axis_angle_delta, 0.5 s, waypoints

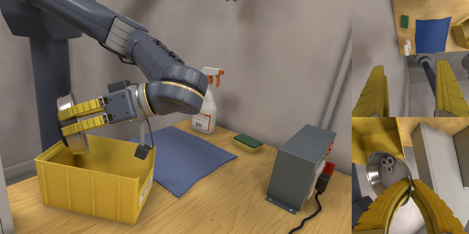R 441 -585 223, -92 -10 -39, -2 -95 30, 1. L 693 -44 507, 0 0 -100, -48 -88 0, 110. Camera 718 -1006 439, -14 92 -37, 98 18 9

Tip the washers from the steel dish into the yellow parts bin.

right position: 1.3 0.7 0.7; rotation: -0.49 0.78 0.39 21.8; gripper: 0.0
left position: 0.0 0.0 0.0
